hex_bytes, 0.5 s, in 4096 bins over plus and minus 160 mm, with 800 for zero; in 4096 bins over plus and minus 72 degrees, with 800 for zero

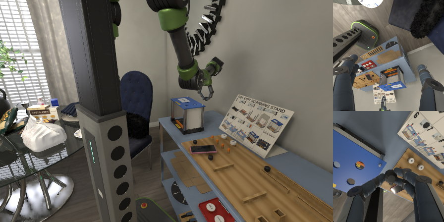R 269 310 1108, 6 100 -4, 85 -7 -53, 14, tips 0 -13 144, 12 19 147, -12 17 146. L -428 190 1307, 32 94 -10, 29 0 96, 126, tips 0 75 145, 12 -74 147, -12 -74 147. Base. Camera 582, -1 34 94, 100 2 0

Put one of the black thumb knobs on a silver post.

82F79D89C80280B7C4FF7800800800800800800800800800800800800800800800000800800800800800800800800800800800800
